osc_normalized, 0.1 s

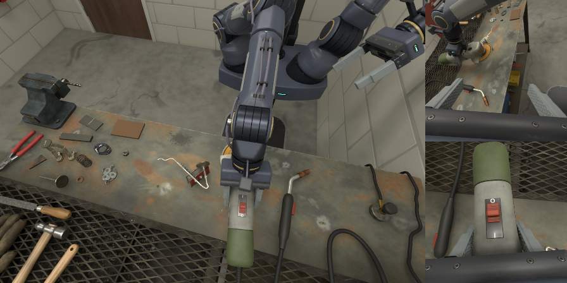R 710 -27 1009, 43 7 -90, 17 -99 0, 64. L 390 163 1189, 41 -66 -63, -90 -20 -38, 110. Camera 866 -49 1549, -49 -15 -86, -26 97 -2

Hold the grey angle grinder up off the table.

[-0.049, -0.023, 0.067, -0.010, -0.019, 0.078, 0.02, 0.000, 0.000, 0.000, 0.000, 0.000, 0.000, -1.00]
